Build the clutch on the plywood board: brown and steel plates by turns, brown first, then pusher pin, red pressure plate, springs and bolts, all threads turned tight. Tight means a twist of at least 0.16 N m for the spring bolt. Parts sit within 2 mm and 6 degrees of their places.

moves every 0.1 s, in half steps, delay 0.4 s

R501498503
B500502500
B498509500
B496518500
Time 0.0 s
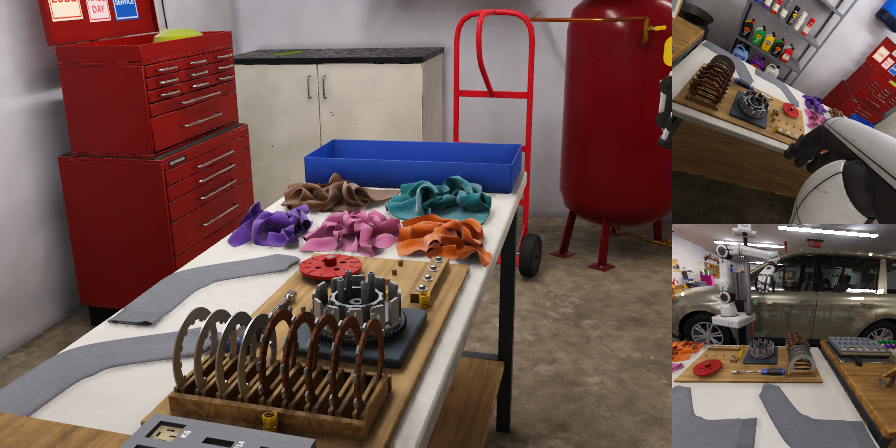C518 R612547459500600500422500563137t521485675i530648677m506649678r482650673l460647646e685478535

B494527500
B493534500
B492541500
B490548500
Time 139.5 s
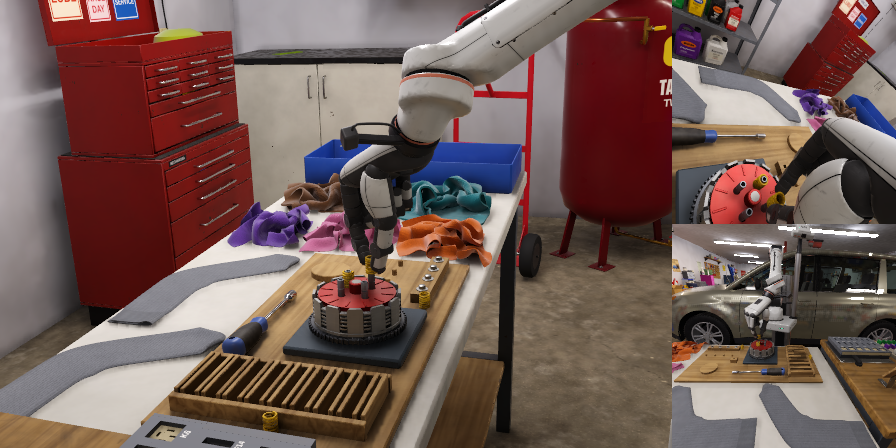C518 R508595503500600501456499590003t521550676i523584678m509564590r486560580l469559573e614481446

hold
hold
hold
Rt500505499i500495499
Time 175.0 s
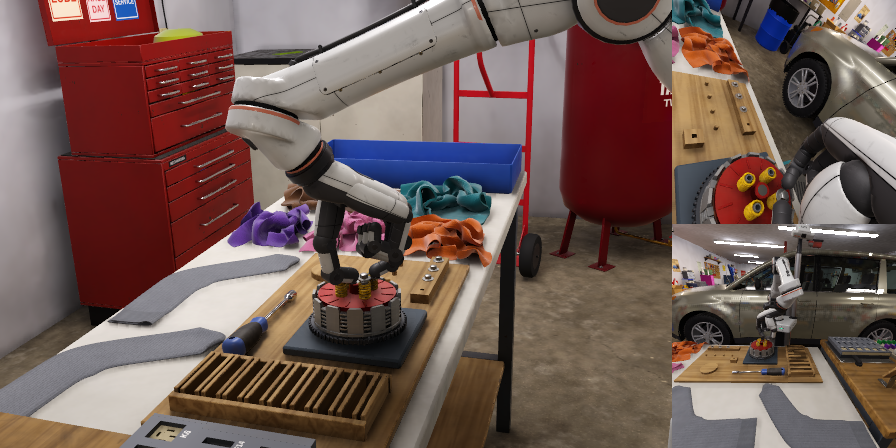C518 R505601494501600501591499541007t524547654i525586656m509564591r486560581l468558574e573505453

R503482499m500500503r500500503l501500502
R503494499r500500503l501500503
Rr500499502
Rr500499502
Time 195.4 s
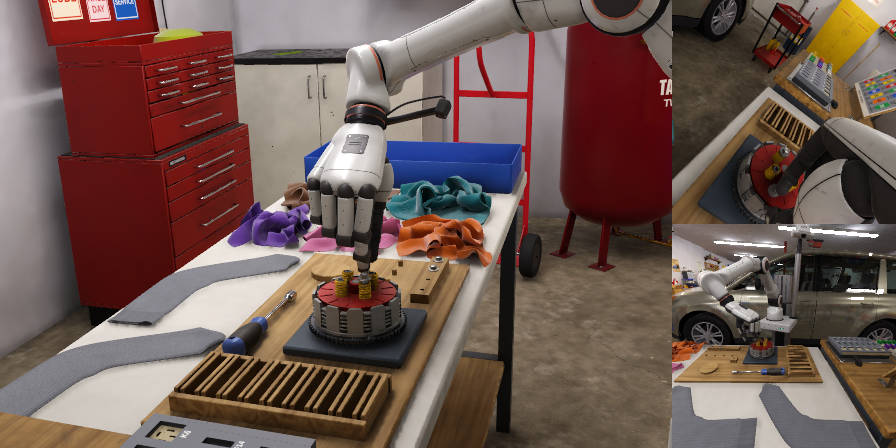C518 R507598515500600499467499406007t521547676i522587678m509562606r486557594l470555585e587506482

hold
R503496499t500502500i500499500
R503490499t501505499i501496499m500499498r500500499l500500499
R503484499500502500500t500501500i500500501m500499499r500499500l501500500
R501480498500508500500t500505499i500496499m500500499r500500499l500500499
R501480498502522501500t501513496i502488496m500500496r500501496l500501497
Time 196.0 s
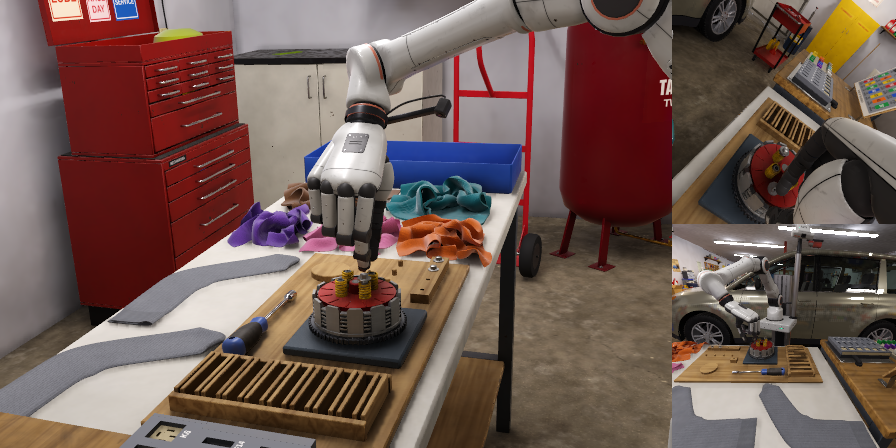C518 R507598515500600499467499406006t521547676i522586678m509562606r486557594l470555585e587506482

R504484497501536503500t500501500i500498500m500500501r500501500l500500501
R504488495501550503500t500503499i500497499m500500498r500500499l501500499
R504494495503560504500t499492503i498508503m500500503r500500503l501500502
R505494494504564506500i499506502l500500501
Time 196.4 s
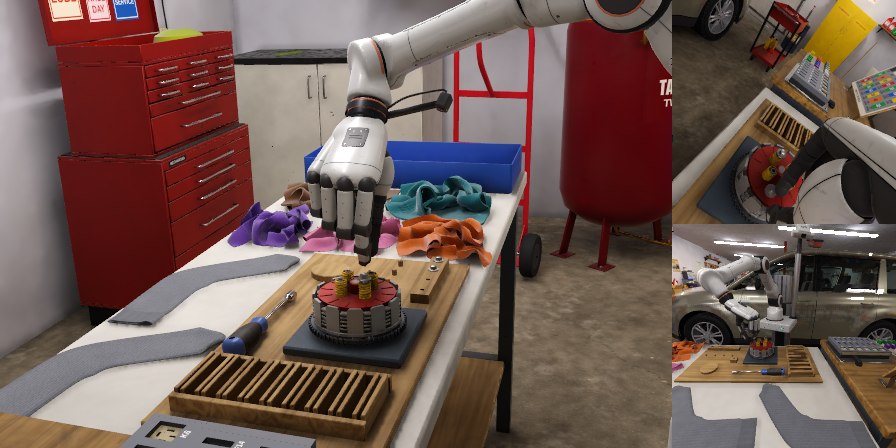C518 R507595515500600499462499407000t522552676i523582677m509562605r486557593l470556584e590503480

R506494492504564506500m500500502r500500502
R503494493504566506500t500498500
R503496493504566506500
R503496493505564504500
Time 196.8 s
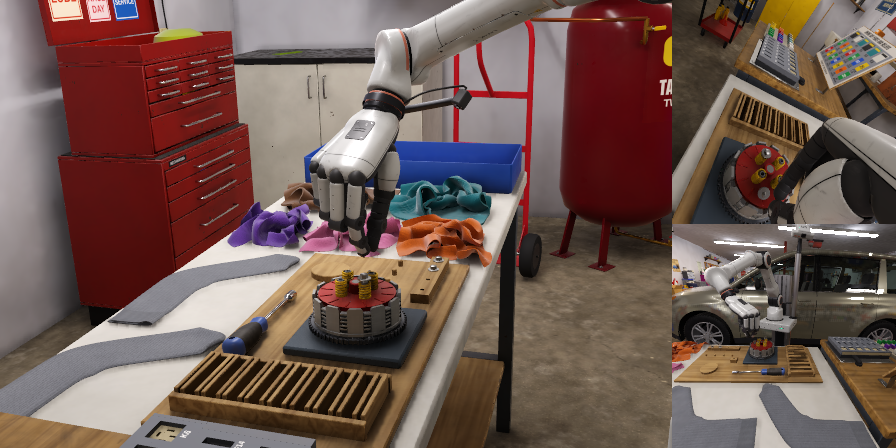C518 R507593514499600501434500425000t522554675i523579677m509562604r486557592l470556583e597495475

R504496491505562504500
R503494493505556504500
R503496493505552504500
R503496495505544503500
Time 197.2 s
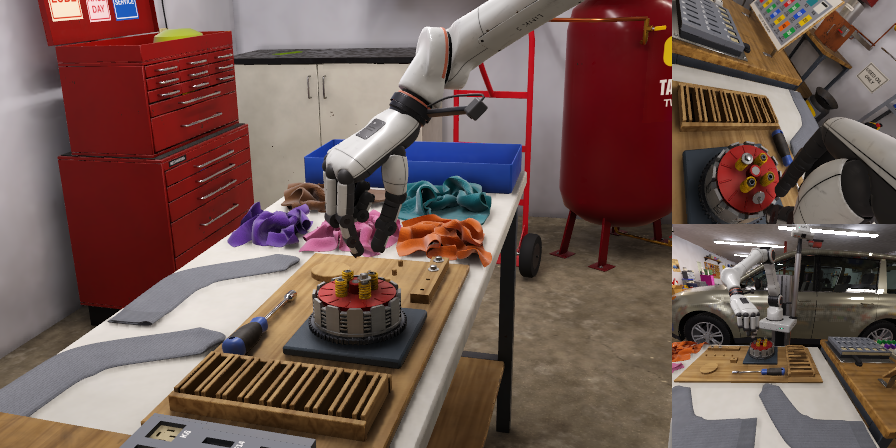C518 R507592513498600503404499472003t521549677i522584678m509562606r486557594l469556585e610485461

R503496495504534502500
R503496495504528502500
R502498496504526502500
R502498496504524502500
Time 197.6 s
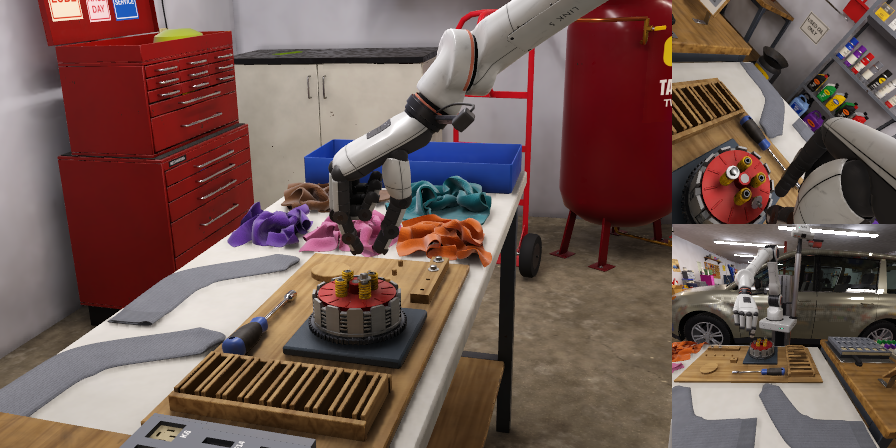C518 R508592512497600506401497514003t521549676i522584678m509562606r486557594l469556585e617481453

R502498496502524501500
R504500497502524501500
R502500496502522501500
R501498498503522499500
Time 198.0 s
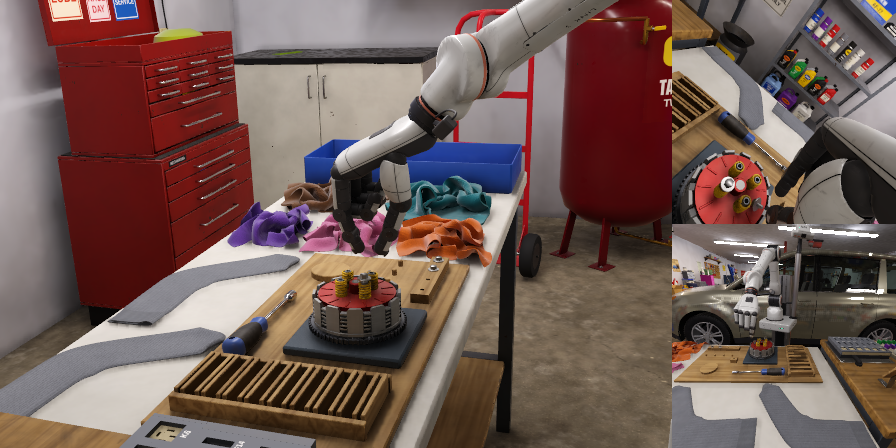C518 R508591512497600508406495535003t521549676i522584678m509562606r486557594l469556585e619480449

R501498498503524499500
R503500499502524501500
R504508497502524501500
R503514499502522501500
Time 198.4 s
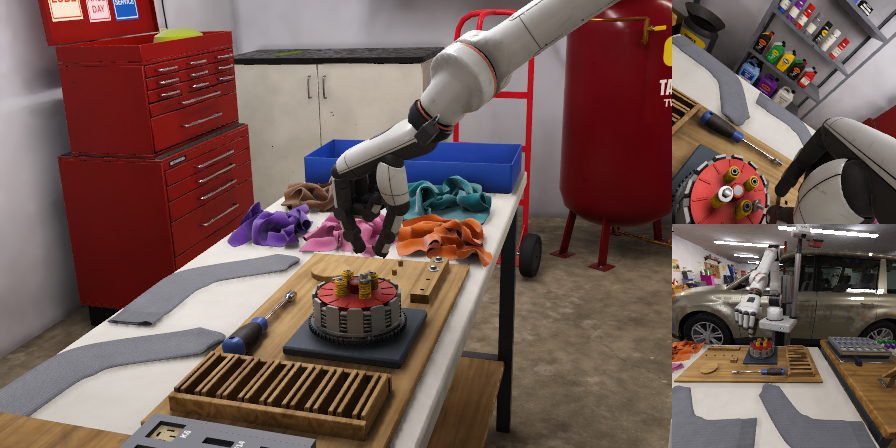C518 R508592511498600509413494549003t521549676i522584678m509562606r486557594l469556585e620480448

R501520498502514501500
R503522499
R503516499
R500508500
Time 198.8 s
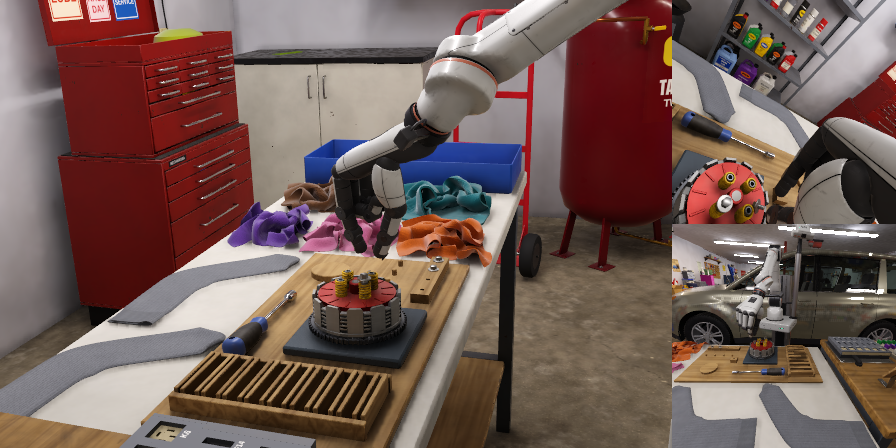C518 R508592510499600510423493563003t521549676i522584678m509562606r486557594l469556585e619480447

hold
hold
hold
R504500500
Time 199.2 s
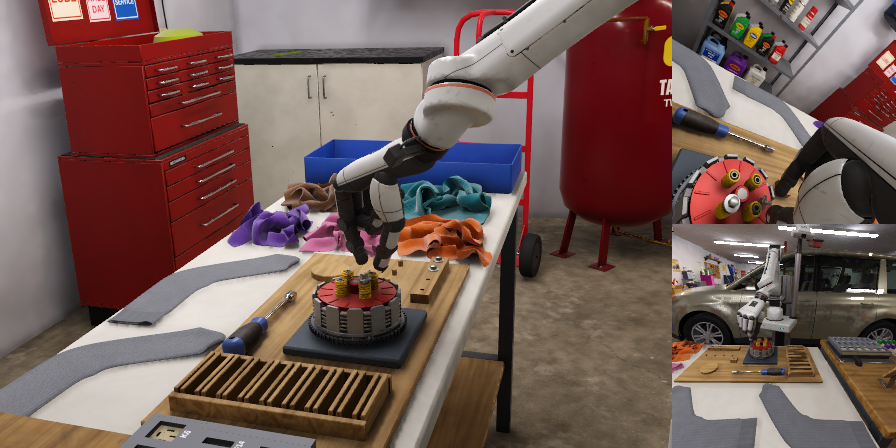C518 R508597510499599510427492568003t521549676i522584678m509562606r486557594l469556585e616481448

R504502500
R502506501
R502510501
R502510501500498500500
R503510499
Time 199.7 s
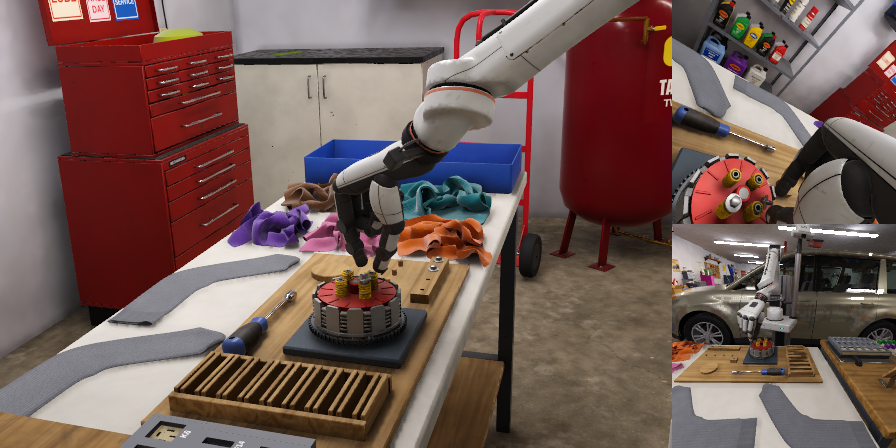C518 R508598510499599510427492568003t521549676i522584678m509562606r486557594l469556585e616481448

R503506499
R503504499
hold
R502500501
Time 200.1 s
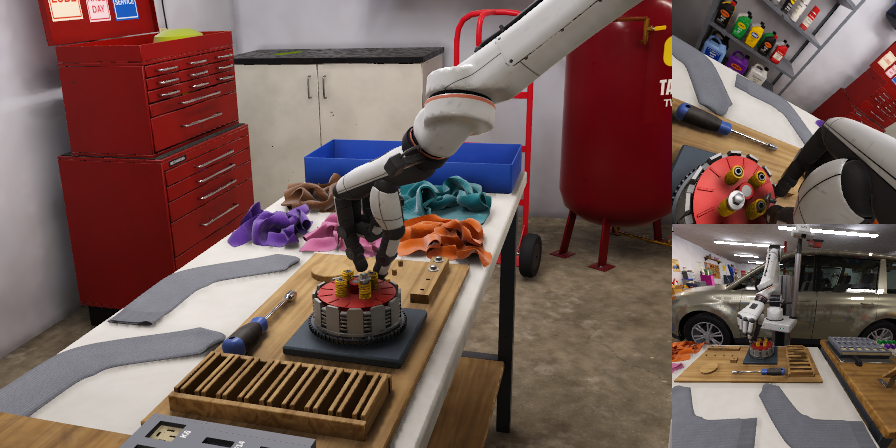C518 R508600510499599510426492567003t521549676i522584678m509562606r486557594l469556585e615481449

R502498501
hold
Rt500503500i500496500
Rt500505500i500495500
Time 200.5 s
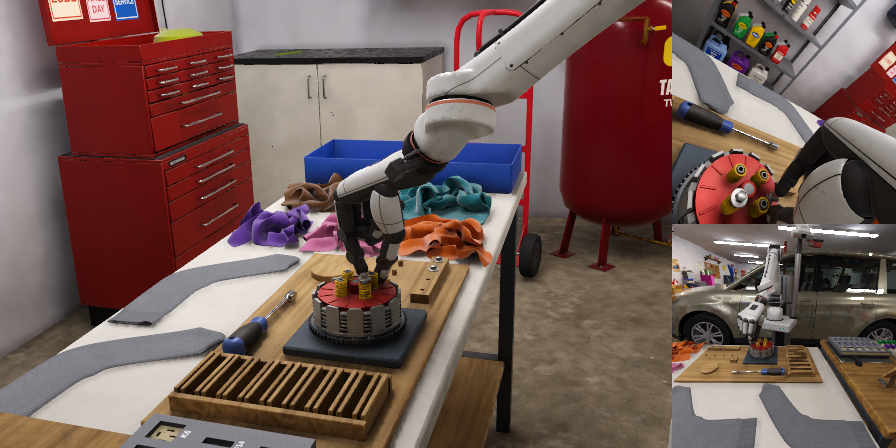C518 R508601510499599510426492567003t521549676i522584678m509562606r486557594l469556585e614481449

hold
R502496501t501504499i501495498m500500499r500500499l501500499
Rt500501500i500499500m500500499r499500500l501500500
Ri500501500m500500501r499500500
Rt500501500i500498500m500500499
Rt500503499i500496499m500500496r500500496l500500497
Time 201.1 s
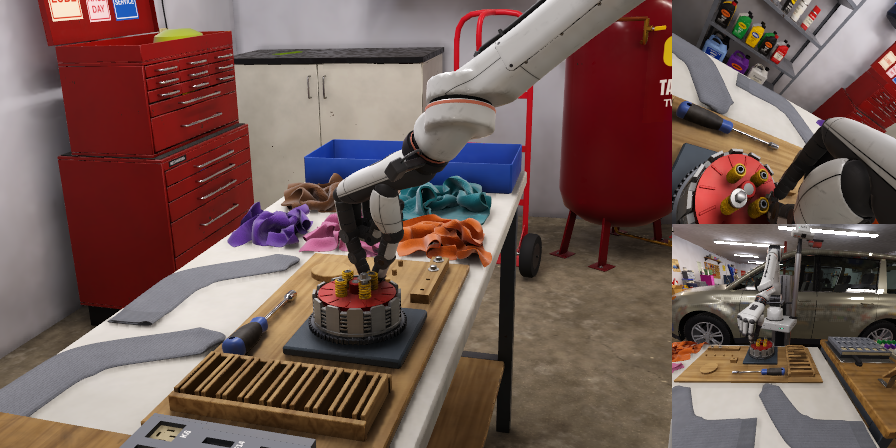C518 R508601510499599510426492567000t521553676i523579679m509562606r486557594l469556585e614481449

hold
Rt500503499m500500495r501500496l501500496
Ri500498499m500500496r500501497l501501497
Rt500501500m500500498
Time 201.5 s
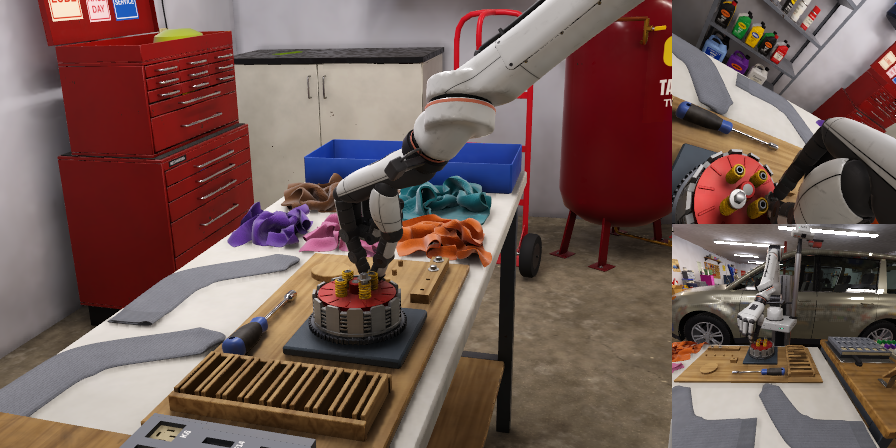C518 R508600510499599510426492567000t521554676i523578678m509562605r485557594l470556585e614481449

Ri500499500
Rm500500501r500500501l500500501
hold
Rm500500501
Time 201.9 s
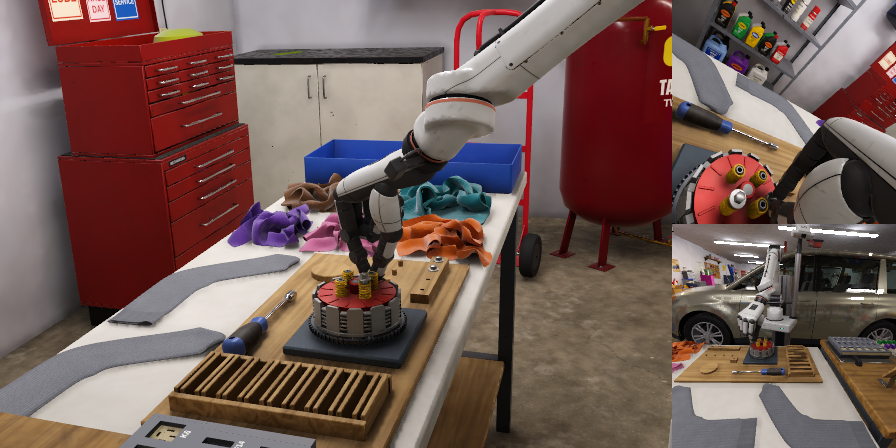C518 R508600510499599510426492567000t521555676i523577678m509562599r486558588l470556580e614481449

Rm500500502l501499501
Rt500501500r500500501
Rm500500502l501499502
R502496501m500500502r500500502
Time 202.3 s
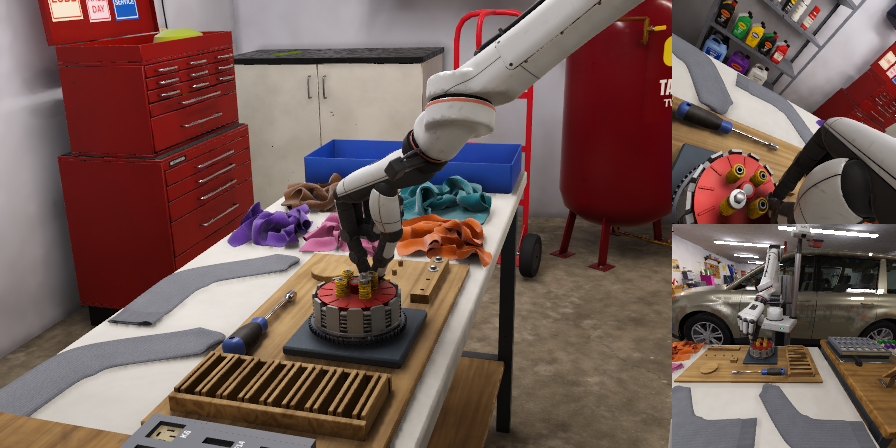C518 R508600510499599510426492567000t521554676i523577678m509562600r486558589l470556580e614481449

R502494501i500499500
R503494499
R503494499m500500501l500500501
Rr500500501
R500496500
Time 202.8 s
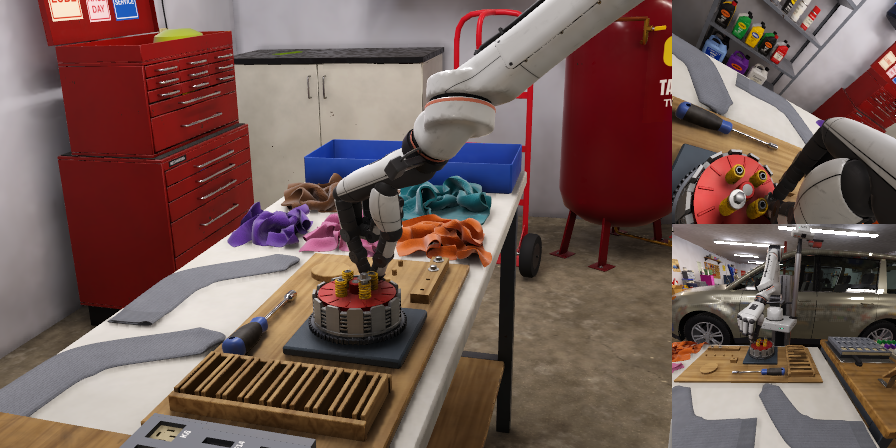C518 R508600511499599510426492567000t521554677i523578679m509562602r486557591l470555582e615481449

hold
hold
hold
R504496502
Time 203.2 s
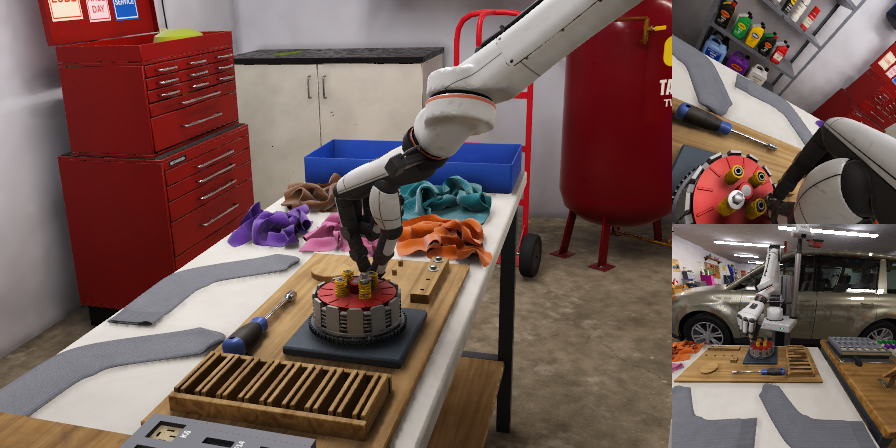C518 R508599510499599510426492567000t521554677i523578679m509562603r486557592l470555583e615481449

R505494504
R505492512m500500501
R506492521
R502496537498500504500
R497502547496500505500
R495508551492502507500
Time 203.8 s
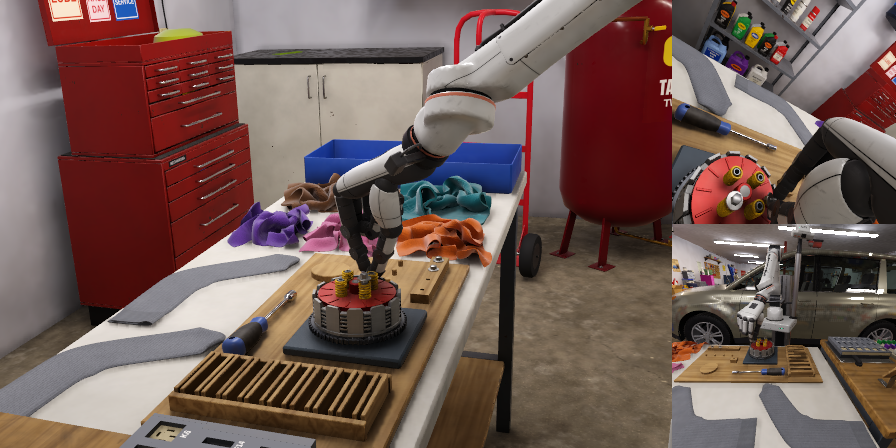C518 R508599511499599510426492567000t521554677i523578679m509562603r486557592l470555583e615481449

R492506547490504511500
R493506546490504511500
R493504546492502512500
R497506538492502512500
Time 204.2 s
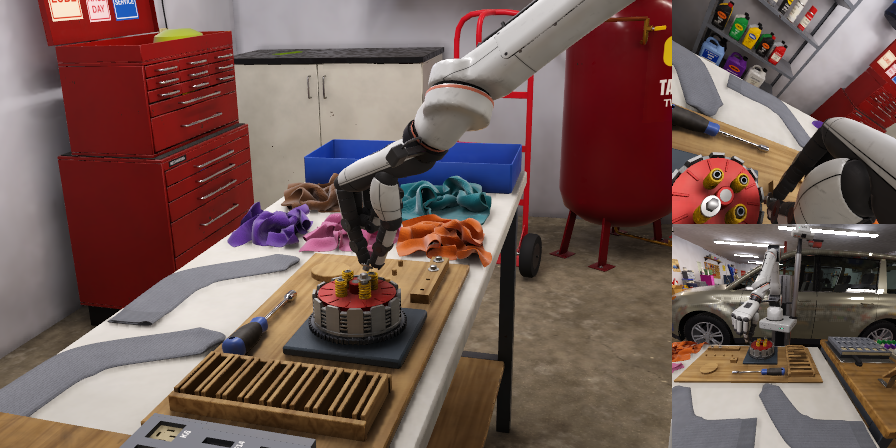C518 R508599518498600509426492567000t521554677i523578679m509562604r486557592l470555583e614482451

R499504530493504510500
R499502526493504510500
R498502523493502510500
R499502524493502510500
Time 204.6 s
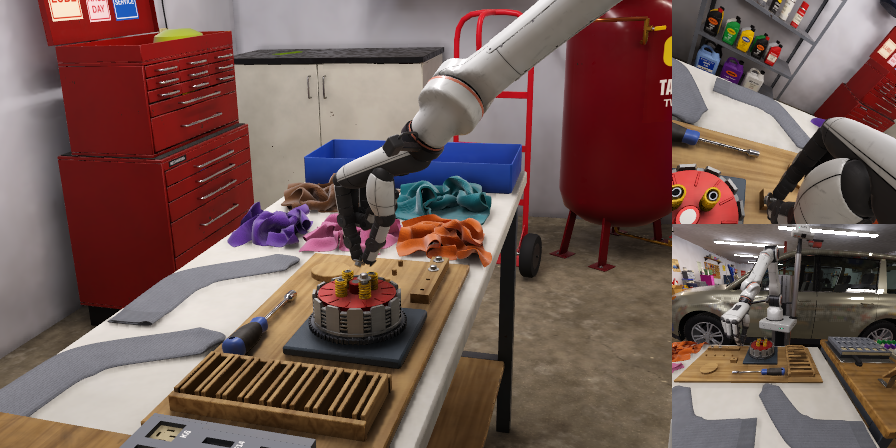C518 R505601529489599501429492570000t521554677i523578679m509562604r486557592l470555583e609484458

R498504523493504510500
R497504525490504511500
R495502524489504513500
R497502525489504514500
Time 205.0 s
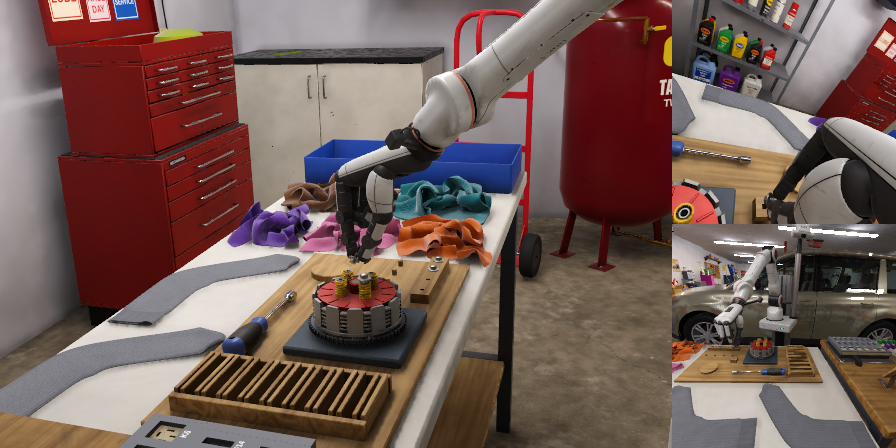C518 R504602535483598495431491572000t521554677i523578679m509562604r486557592l470555583e608486462

R496504522489504514500
R494504530485504517500
R492508539480506523500
R491510547477508529500
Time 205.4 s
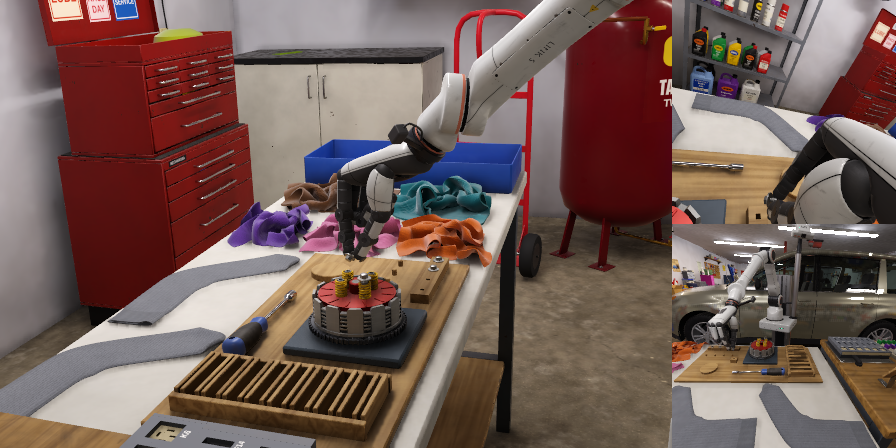C518 R503603540475596488434492574000t521554677i523578679m509562604r486557592l470555583e606488467

R492510549474510530500
R492512549474510530500
R491514547475508528500
R491516547475508528500
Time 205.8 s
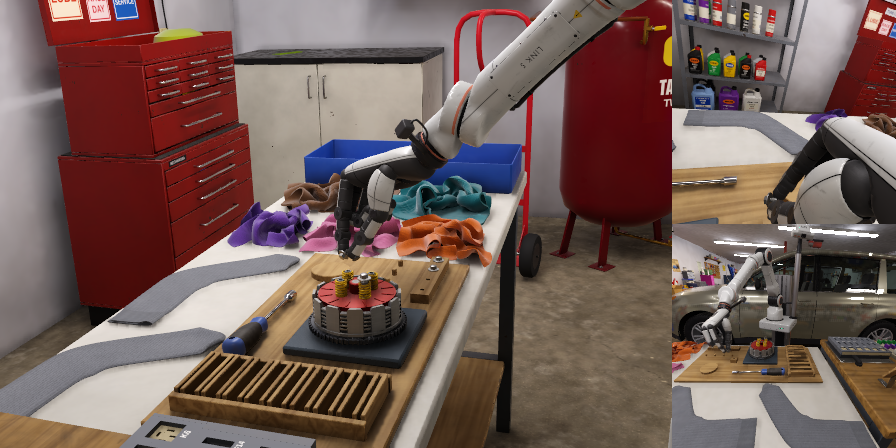C518 R501605545464591479437492577000t521554677i523578679m509562604r486557592l470555583e605491473

R492514545474510530500
R492516539478508527500
R493518532481506522500
R495518520487506514500
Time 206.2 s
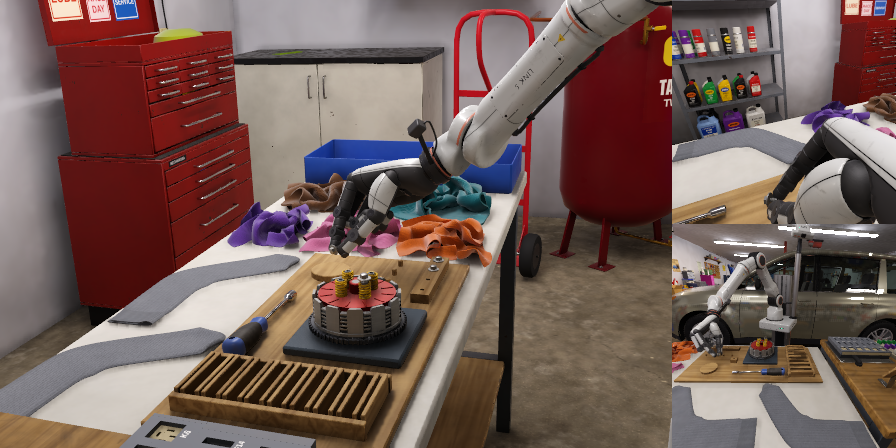C518 R497608557442574465444495582000t521554677i523578679m509562604r486557592l470555583e601502489

R497516510494504508500
R500516500498502504500
R501518498
R501518498
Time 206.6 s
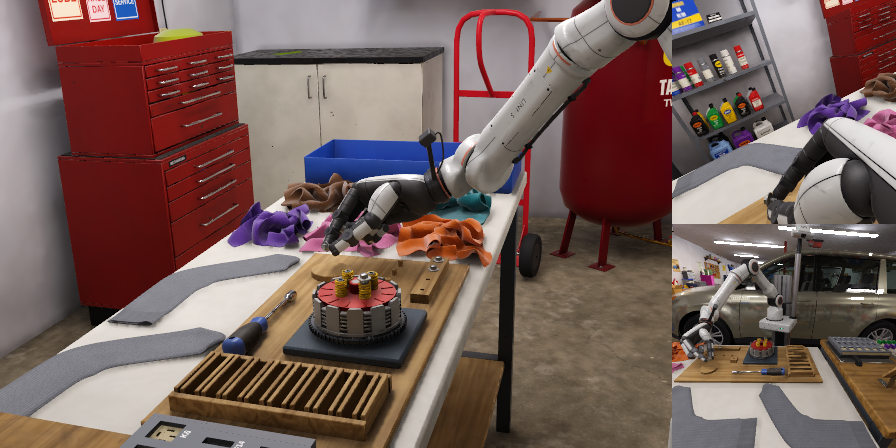C518 R494611565429556458448499586000t521554677i523578679m509562604r486557592l470555583e599511499

R501516498
R501512498
R501508498
hold
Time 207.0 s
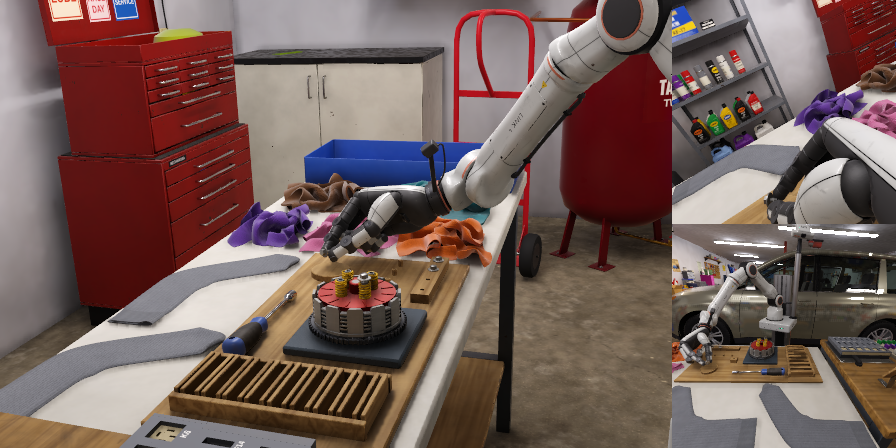C518 R494614565427554458449499586000t521554677i523578679m509562604r486557592l470555583e599514500

hold
hold
R499500497502500496500
R499498497504500491500
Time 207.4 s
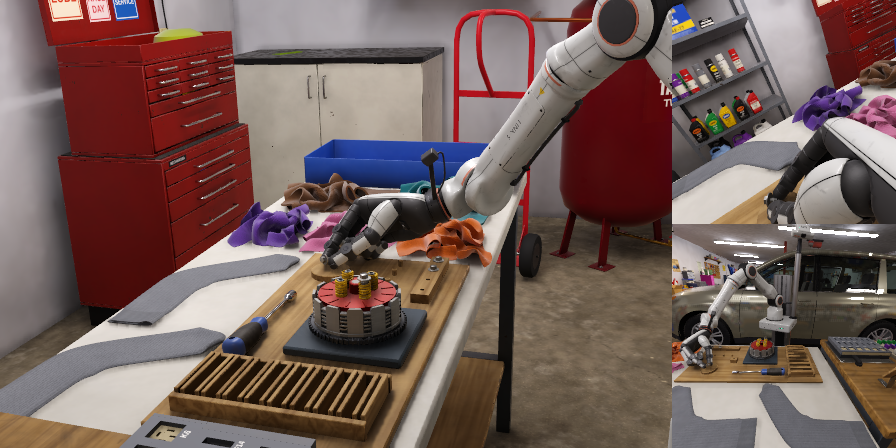C518 R494617565427554458449499586000t521554677i523578679m509562604r486557592l470555583e598515501

R498494495511498483500
R496490494517496475500
R495488496521496470500t499500500
R494490495522496468500
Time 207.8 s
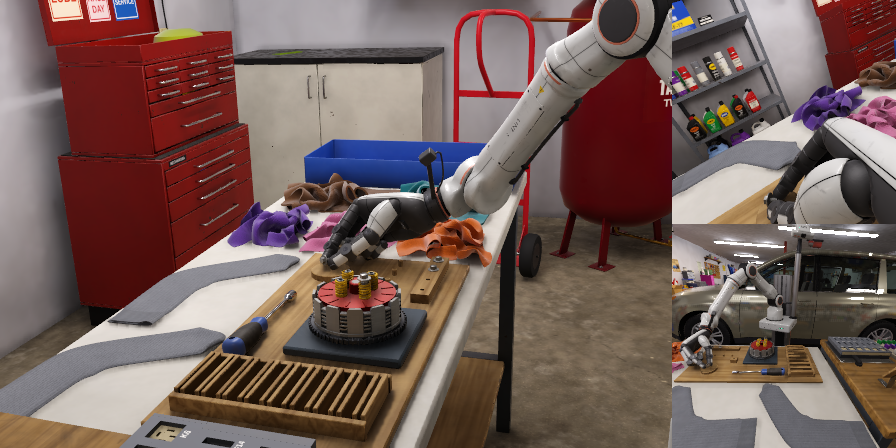C518 R494617565429557459450499586000t522554677i523578679m509562604r486557592l470555583e598514500

R494490495522498468500
R495490493522498468500
R495490493521496470500
R494492495518496473500
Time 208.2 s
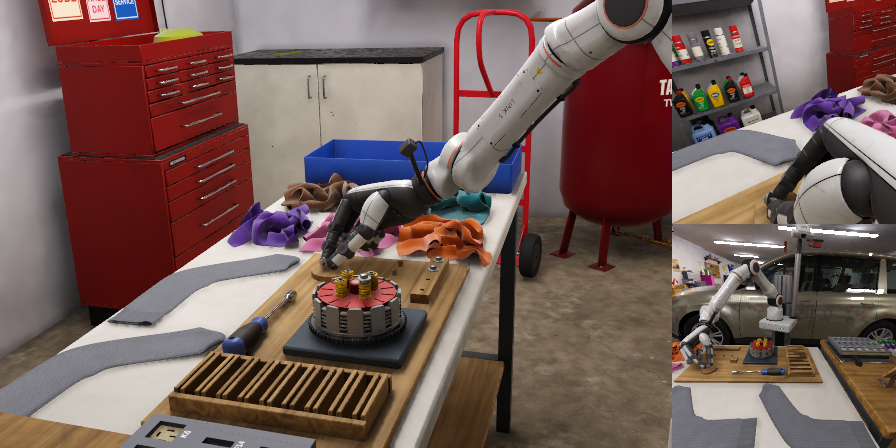C518 R494617565444576466447499585000t522554677i523578679m509562604r486557592l470555583e597508494

R495492496516498477500
R495494496514498480500
R495494496513498482500
R496496494514498480500
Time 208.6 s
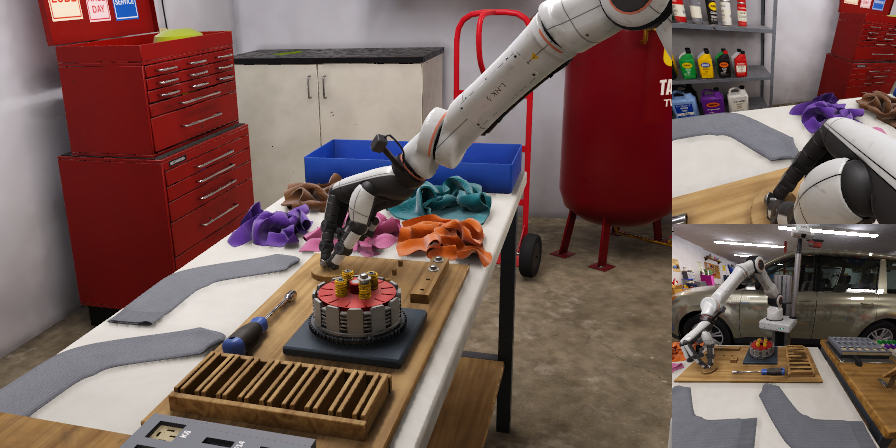C518 R493616565461589476445498584000t522554677i523578679m509562604r486557592l470555583e595505489

R496496494514498480500
R496496494512498479500
R497496496512498479500
R499496497512498484500
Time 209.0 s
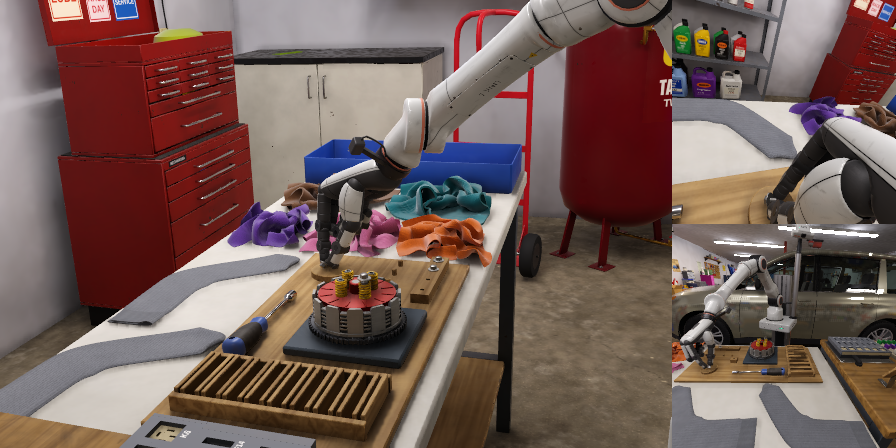C518 R492615564475596485444498583000t521554677i523578679m509562604r486557592l470555583e593503485

R501496498511498487500
R501498498
hold
R503500499
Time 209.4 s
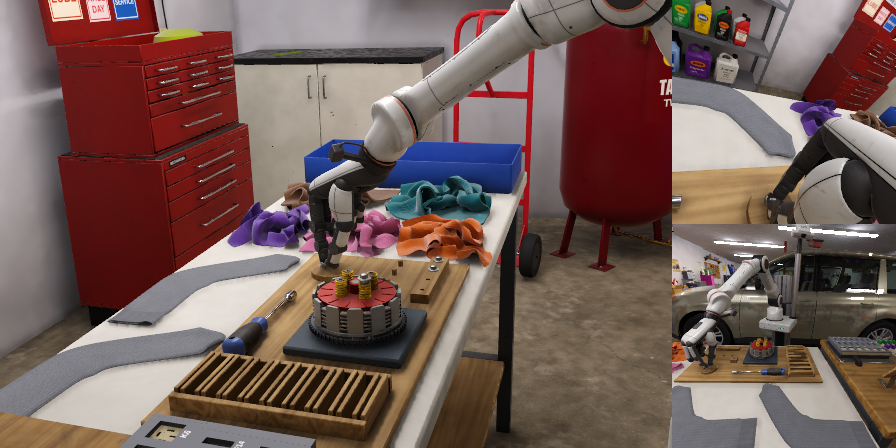C518 R492615564489599494442499581000t521554677i523578679m509562604r486557592l470555583e590504482

hold
hold
hold
hold
R503500499501500498500
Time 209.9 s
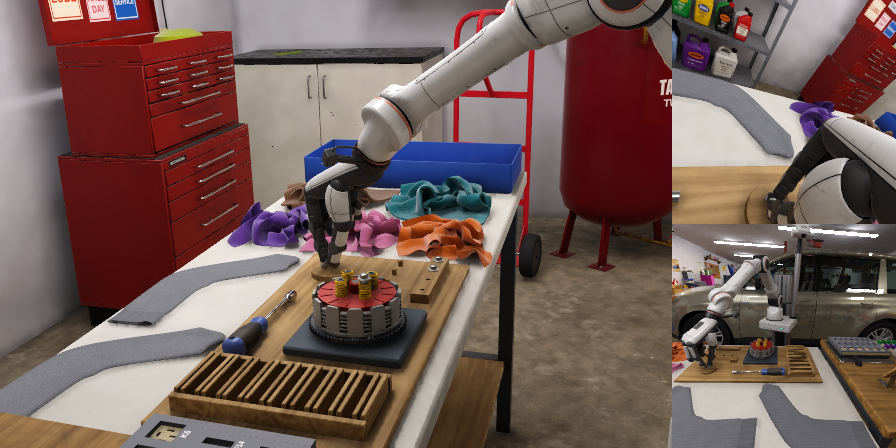C518 R492615564493600497441498581000t521554677i523578679m509562604r486557592l470555583e588504481

R501502498503500493500
R497502496507500490500
R495500496511500486500
R496500494514500480500
R496500494516500477500
R495500496518500477500
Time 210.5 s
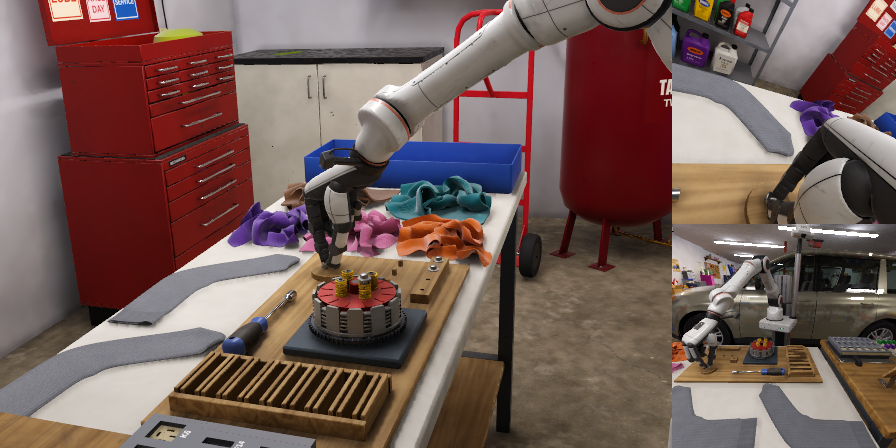C518 R492615564497600499441499581000t521554677i523577679m509562604r486557592l470555583e587504480

R495500496517498479500
R495500496516498481500
R497500496512500484500
R499498497508500488500
